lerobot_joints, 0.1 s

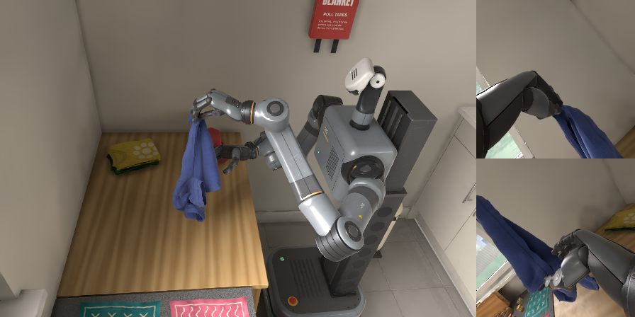R joints 10 13 -42 130 -26 -55 119, 529 28 308, 54 82 -15, 84 -55 2, 49, tips 17 14 123, 27 79 124, 6 80 125, -16 80 121. L joints 74 72 -37 124 43 -59 61, 598 90 567, 69 -25 -68, -64 23 -74, 0, tips 15 -40 124, 24 -53 125, 6 -53 125, -13 -47 121. Torso joints 578. Base. Camera 641 967 1156, -14 -75 -65, -99 12 8
{"right_j1.pos": 9.9, "right_j2.pos": 12.6, "right_j3.pos": -41.6, "right_j4.pos": 129.9, "right_j5.pos": -26.4, "right_j6.pos": -55.0, "right_j7.pos": 119.2, "right_grip.pos": 51, "right_thumb_x.pos": 16.5, "right_thumb_y.pos": 13.9, "right_thumb_z.pos": 123.4, "right_index_x.pos": 26.5, "right_index_y.pos": 79.4, "right_index_z.pos": 124.5, "right_middle_x.pos": 5.6, "right_middle_y.pos": 80.2, "right_middle_z.pos": 124.8, "right_ring_x.pos": -15.5, "right_ring_y.pos": 79.9, "right_ring_z.pos": 120.9, "left_j1.pos": 73.7, "left_j2.pos": 72.4, "left_j3.pos": -37.5, "left_j4.pos": 124.2, "left_j5.pos": 42.8, "left_j6.pos": -58.6, "left_j7.pos": 61.4, "left_grip.pos": 0, "left_thumb_x.pos": 15.2, "left_thumb_y.pos": -40.1, "left_thumb_z.pos": 124.4, "left_index_x.pos": 24.0, "left_index_y.pos": -52.7, "left_index_z.pos": 125.5, "left_middle_x.pos": 5.6, "left_middle_y.pos": -52.8, "left_middle_z.pos": 125.2, "left_ring_x.pos": -12.6, "left_ring_y.pos": -47.5, "left_ring_z.pos": 120.7, "t1.pos": 578.2, "forward.pos": 0.0, "left.pos": 0.0, "turn_left.pos": 0.0}

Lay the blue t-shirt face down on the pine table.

{"right_j1.pos": 10.9, "right_j2.pos": 12.2, "right_j3.pos": -42.0, "right_j4.pos": 128.3, "right_j5.pos": -27.0, "right_j6.pos": -54.8, "right_j7.pos": 120.2, "right_grip.pos": 51, "right_thumb_x.pos": 16.6, "right_thumb_y.pos": 14.4, "right_thumb_z.pos": 123.4, "right_index_x.pos": 26.2, "right_index_y.pos": 79.1, "right_index_z.pos": 124.5, "right_middle_x.pos": 5.6, "right_middle_y.pos": 79.8, "right_middle_z.pos": 124.8, "right_ring_x.pos": -15.3, "right_ring_y.pos": 79.6, "right_ring_z.pos": 120.9, "left_j1.pos": 73.8, "left_j2.pos": 72.4, "left_j3.pos": -37.5, "left_j4.pos": 124.1, "left_j5.pos": 42.8, "left_j6.pos": -58.7, "left_j7.pos": 61.4, "left_grip.pos": 0, "left_thumb_x.pos": 22.2, "left_thumb_y.pos": -76.5, "left_thumb_z.pos": 105.9, "left_index_x.pos": 22.0, "left_index_y.pos": -31.3, "left_index_z.pos": 115.4, "left_middle_x.pos": 5.6, "left_middle_y.pos": -41.6, "left_middle_z.pos": 119.4, "left_ring_x.pos": -12.2, "left_ring_y.pos": -47.4, "left_ring_z.pos": 120.7, "t1.pos": 578.1, "forward.pos": 0.0, "left.pos": 0.0, "turn_left.pos": 0.0}
